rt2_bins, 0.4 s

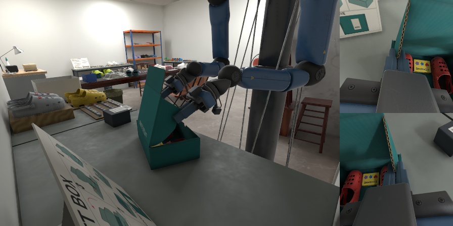R 479 -151 177, 85 -11 -52, -13 -99 1, 6. L 524 98 176, 83 -17 -53, -21 -98 -2, 6. Base. Camera 798 557 387, -44 -83 -34, -87 49 -4

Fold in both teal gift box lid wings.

0 118 136 114 135 91 103 255 116 124 114 111 96 152 255 128 128 128
